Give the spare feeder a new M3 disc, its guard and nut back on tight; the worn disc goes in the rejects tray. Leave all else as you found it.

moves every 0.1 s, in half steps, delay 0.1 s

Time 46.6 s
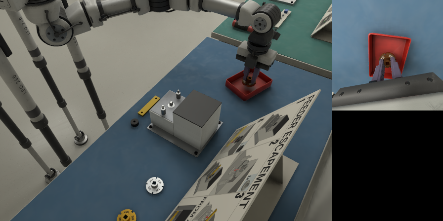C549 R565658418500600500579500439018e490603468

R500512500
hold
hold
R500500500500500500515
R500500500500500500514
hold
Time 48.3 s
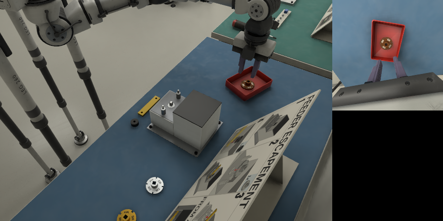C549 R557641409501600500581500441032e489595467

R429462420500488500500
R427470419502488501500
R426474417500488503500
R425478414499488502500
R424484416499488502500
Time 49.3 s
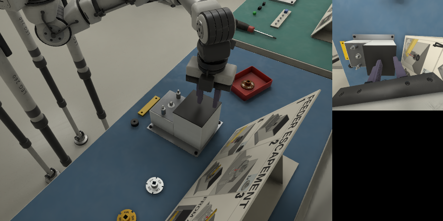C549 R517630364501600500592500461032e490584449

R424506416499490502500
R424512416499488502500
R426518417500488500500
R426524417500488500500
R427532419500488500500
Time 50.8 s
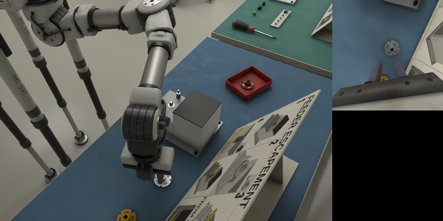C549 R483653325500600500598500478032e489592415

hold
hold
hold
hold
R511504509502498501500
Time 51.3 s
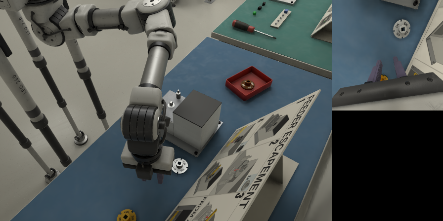C549 R483653325500600500598500478032e489592415

R523506519
R538510529500496500500
R544510531
R539510528500496500500
R527506520
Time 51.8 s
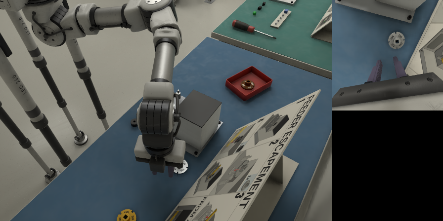C549 R491655331500600500598500480032e490593420

R514504512
hold
hold
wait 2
R515498513500504500500
R530500523499510502500
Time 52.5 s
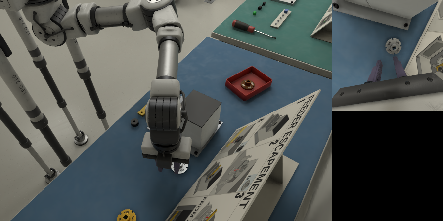C549 R494656333500600500598500481032e491593423

R538508529499514502500
R532520527500514500500
R520528517
R506530505
R500520500
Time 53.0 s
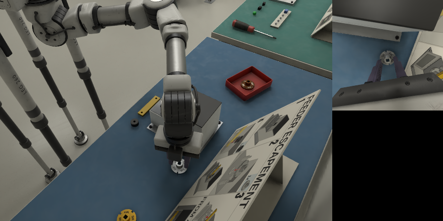C549 R501660339500600500596500472032e492596428

hold
hold
hold
R500500500500500500477
hold
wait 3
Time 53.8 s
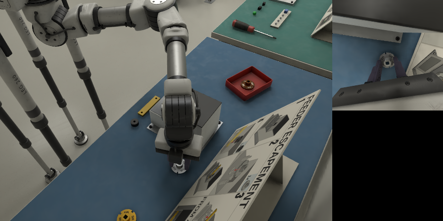C549 R501661339500600500596500472032e492597428

hold
hold
hold
R500490500
R500470500500502500500
R500442503500504500500
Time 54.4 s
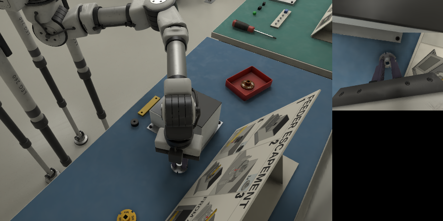C549 R501659339500600500596500471018e492595428

R501416508500508500500
R500400518500512500500
R499396533500516500500
R496402551500518500500
R495412569499518502500
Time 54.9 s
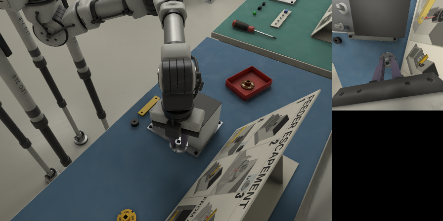C549 R500635346501600500592499461018e490584435

R492432585500518503500
R491454599502518501500
R490482606502518501500e491504602
R490510609502518501500
R491536599499518502500
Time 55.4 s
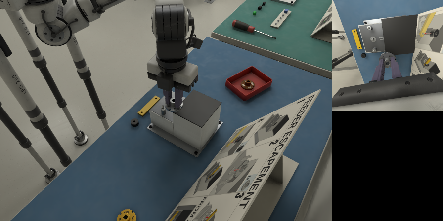C549 R498625368500600500585500448018e488580454

R492558582500516500500
R492562556502512501500
R494554529502506501500
R497536510
hold
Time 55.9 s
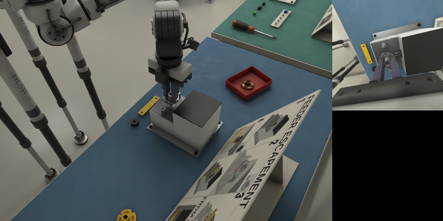C549 R496639383500600500579500439018e486589472

hold
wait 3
R502502501
R502506501
R500512500
R500512500
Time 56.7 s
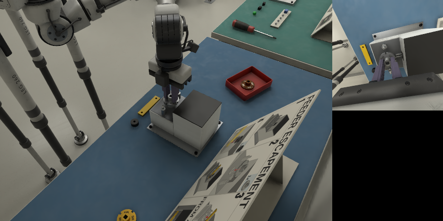C549 R497641384500600500580500439018e486590472

R500512500
R500510500
R500514500
R500512500
R499512502
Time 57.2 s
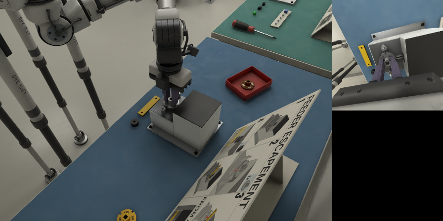C549 R497644383500600500580500439018e486591473

R499510502
R500506500
hold
hold
R500500500
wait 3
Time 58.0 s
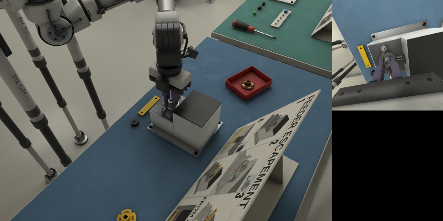C549 R496645383500600500580500439018e486592473

R500500500500500500518
hold
hold
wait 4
R500488500
R499474502
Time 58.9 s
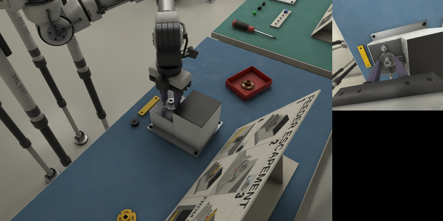C549 R496645383500600500580500439036e486592473

R488460511
R472456521
R451470537
R435490550
R434524551
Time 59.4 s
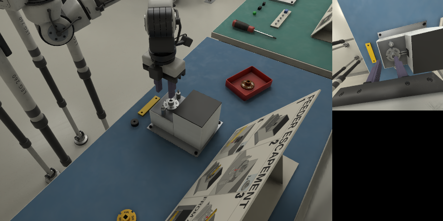C549 R491637388500600500580500439036e483587477

R442552545
R459570531499502502500
R473574519
R487562510
R495542503
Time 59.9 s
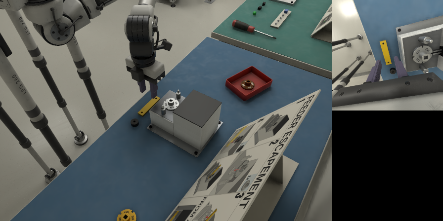C549 R478651398500600500579500439036e479594488

R500522500
R500508500
hold
hold
hold
R500518500
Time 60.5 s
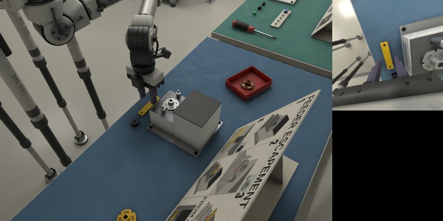C549 R478655398500600500579500439036e479596488

R498536499
R498542499
R498536499
R499522502
hold
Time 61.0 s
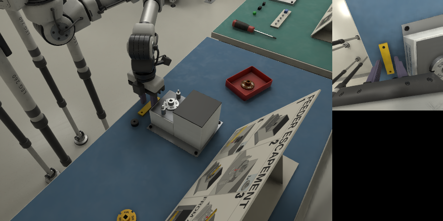C549 R478663398500600500579500439036e480599488

hold
R500500500
R500500500500500500474
hold
hold
hold
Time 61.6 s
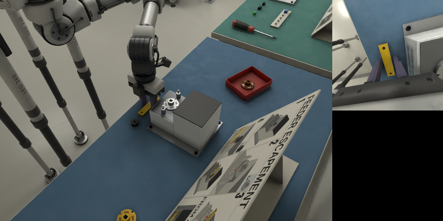C549 R478664398500600500579500439022e480600488

hold
hold
R500496500
R501480498
R504458498
R511430493
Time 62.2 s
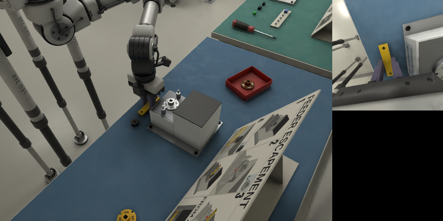C549 R478662398500600500579500439021e480599488

R520412485
R537406471
R553414461
R564434452
R566456449
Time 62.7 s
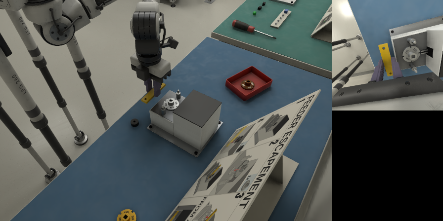C549 R485641392500600500579500439021e481589483

R554484457501500498500
R539502472
R519508487
R507504495
hold
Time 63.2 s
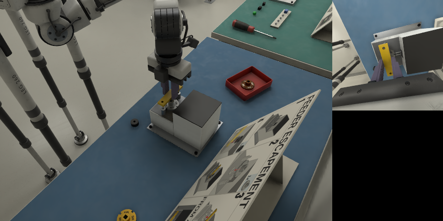C549 R496637383500600500579500439021e485587472

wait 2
R500502500
R500506500
R500510500
R500512500
R499512502
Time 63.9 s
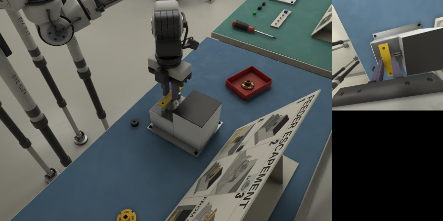C549 R496638383500600500579500439021e485587472

R499512502
R500512500
R500512500
R500512500
R500508500
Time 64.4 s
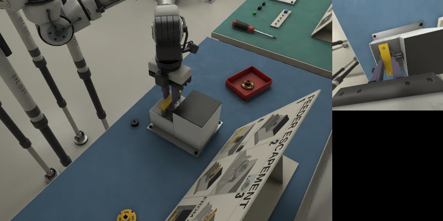C549 R496641383500600500579500439021e486589472

hold
hold
R500500500
hold
hold
hold
R500500500500500500517
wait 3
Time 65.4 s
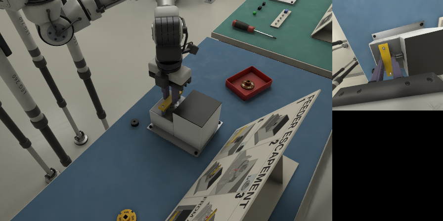C549 R496641383500600500579500439021e486589473

hold
hold
R500498500
R498484499500498500500
R491470498500490500500
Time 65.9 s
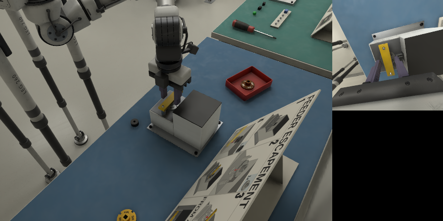C549 R496641383500600500579500439038e486589473

R471466497500464500500
R450470495500438500500
R434482492500416500500
R425496490502402501500
R424512491502396501500e498484490
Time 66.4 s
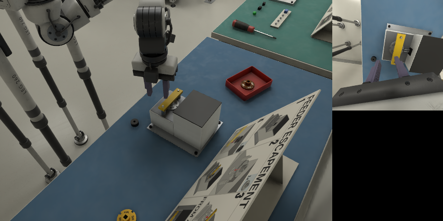C549 R485635382500600500598500482038e484581472

R427526491502394501500e503496487
R437544492500394500500e513520485
R448554493500396500500e512516486
R461562496500402500500e507506485
R476562498502412501500
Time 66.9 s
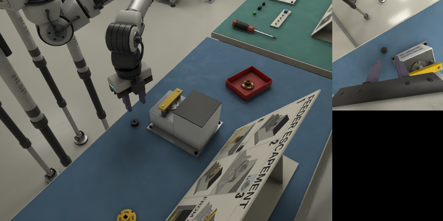C549 R468646380500600500568500574038e485580468

R486554498500438500500
R494540501500466500500
R499522502500486500500
R500508500
hold
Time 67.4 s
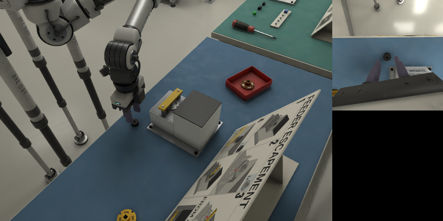C549 R467655380500600500542500591038e485580466

hold
hold
R500516497
R500534497
R498542499
R500536500
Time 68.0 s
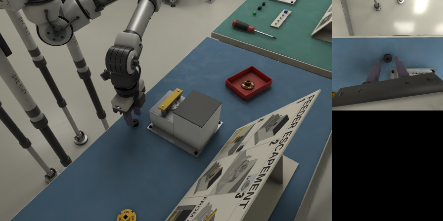C549 R467659379500600500542500591038e486582465

R500522500
R500508500
hold
hold
R500500500500500500475
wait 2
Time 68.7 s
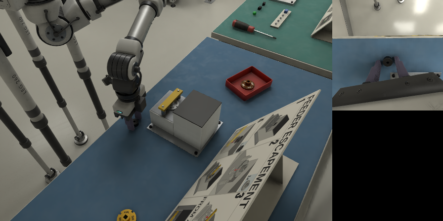C549 R467663379500600500542500591038e487584464

hold
hold
hold
R500490500500498500500
R500474500500492500500
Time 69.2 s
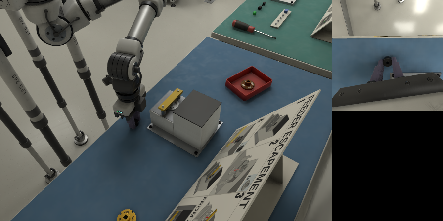C549 R467663379500600500542500591023e487583464

R503456500500472500500
R506442499501444498500e491480511
R511434499501422498500e493490512
R517432498500410500500e494496510
R524434496502404501500e495494509
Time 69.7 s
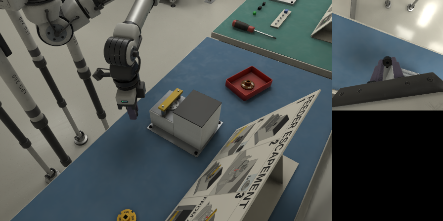C549 R468650379501600500500500600023e485580466

R534438494502402501500e497496503
R545448493503402500500e500498500
R558460493501404498500e496486499
R562476492501408498500
R565490491501414498500
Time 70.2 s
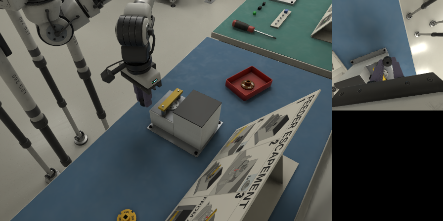C549 R481636377500600500419500559023e484576467

R557500491500434500500
R546506494500460500500
R529506496500482500500
hold
hold
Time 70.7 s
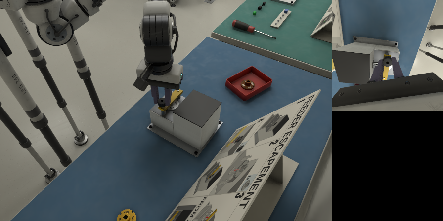C549 R490636376500600500404500529023e483574466

hold
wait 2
R500502500
R500506500
R498510499
R498510499
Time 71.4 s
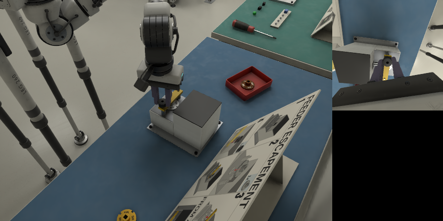C549 R490637376500600500404500529023e483574465

R500510500
hold
hold
R498506499500550500500
R498506499500598500500e514540502
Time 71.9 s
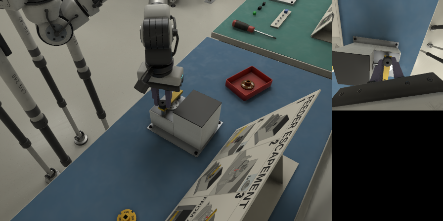C549 R491638376500600500408500539023e484576465

R498506499499624502500
R497506500499626502500
R497506500499628502500
R497506500499628502500
R497506500499628502500
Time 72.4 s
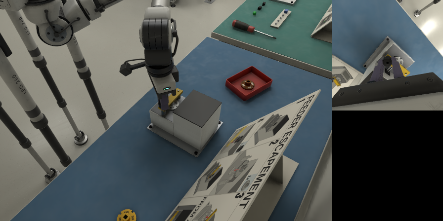C549 R491638376501600500493500600023e487585465

R496506499497628503500e511546499
R497506500497628503500
R496506502497628503500
R496506502499628502500
R496506502500628503500
